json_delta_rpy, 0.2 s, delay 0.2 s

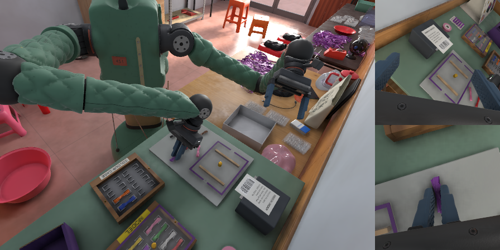R 611 176 26, 27 -38 -89, -81 -58 1, 11. L 616 519 234, 75 -40 -53, -32 -92 24, 110. Camera 1037 120 655, -67 14 -73, 15 99 6

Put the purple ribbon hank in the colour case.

{"right": {"position": {"x": 0.5, "y": -1.0, "z": 6.2}, "grip": 0.00}}
